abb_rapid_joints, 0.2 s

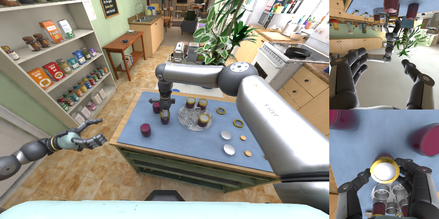R joints 96 1 -110 65 -74 14 151, 597 3 983, 0 0 -100, 100 6 0, 61, tips 0 -38 145, 23 33 146, 0 41 146, -23 32 146. L joints 80 104 -121 120 14 52 -30, 395 298 1115, 44 -90 -2, 90 44 1, 83, tips 0 52 145, 23 -49 147, 0 -49 147, -23 -49 147. Torso joints 818. Base. Camera 133 4 1543, 67 0 -74, 1 -100 0
T_ROB_R: MoveAbsJ [96.1,1.0,-110.2,64.5,-74.3,14.2,151.1], vmax, fine, tool0;
T_ROB_R: g_MoveTo 60.9;
T_ROB_R: Set_thumb [0.0,-37.8,144.5];
T_ROB_R: Set_index [23.0,33.4,146.2];
T_ROB_R: Set_middle [0.0,40.7,146.3];
T_ROB_R: Set_ring [-23.0,32.4,146.4];
T_ROB_L: MoveAbsJ [79.8,104.5,-121.5,119.7,14.0,51.6,-29.9], vmax, fine, tool0;
T_ROB_L: g_MoveTo 83.1;
T_ROB_L: Set_thumb [0.0,51.5,144.9];
T_ROB_L: Set_index [23.0,-49.4,146.9];
T_ROB_L: Set_middle [0.0,-49.3,146.9];
T_ROB_L: Set_ring [-23.0,-49.3,146.9];
Set_torso [817.8];
Set_base [0.0,0.0,0.0];

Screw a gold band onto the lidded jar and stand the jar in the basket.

T_ROB_R: MoveAbsJ [100.9,0.8,-114.2,67.7,-71.7,19.0,135.4], vmax, fine, tool0;
T_ROB_R: g_MoveTo 46.2;
T_ROB_R: Set_thumb [0.0,-10.1,137.6];
T_ROB_R: Set_index [23.0,19.2,143.6];
T_ROB_R: Set_middle [0.0,23.9,144.3];
T_ROB_R: Set_ring [-23.0,16.8,143.3];
T_ROB_L: MoveAbsJ [79.8,105.1,-120.9,120.2,13.4,51.7,-29.9], vmax, fine, tool0;
T_ROB_L: g_MoveTo 83.5;
T_ROB_L: Set_thumb [0.0,51.3,144.9];
T_ROB_L: Set_index [23.0,-49.5,146.8];
T_ROB_L: Set_middle [0.0,-49.0,146.8];
T_ROB_L: Set_ring [-23.0,-49.4,146.9];
Set_torso [814.9];
